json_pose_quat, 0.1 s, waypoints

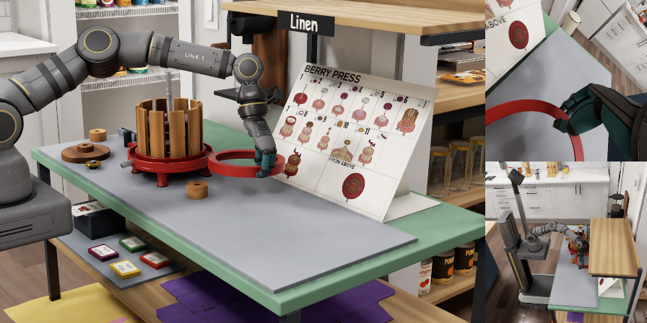R 544 -253 86, 8 30 -95, -23 -92 -31, 12, tips 13 25 104, 18 49 105, 3 50 105. Base. Camera -350 -1388 558, 57 77 -30, 80 -60 0
{"arm": {"position": [0.544, -0.253, 0.086], "rotation": [0.155, -0.980, 0.123, -0.021], "gripper": 0.012, "thumb": [0.013, 0.025, 0.104], "index": [0.018, 0.049, 0.105], "middle": [0.003, 0.050, 0.105]}, "base": [0.000, 0.000, 0.000]}

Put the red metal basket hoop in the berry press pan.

{"arm": {"position": [0.518, -0.249, 0.151], "rotation": [0.156, -0.980, 0.125, -0.019], "gripper": 0.000, "thumb": [0.014, 0.041, 0.100], "index": [0.017, 0.040, 0.102], "middle": [0.004, 0.047, 0.104]}, "base": [0.000, -0.001, 0.000]}
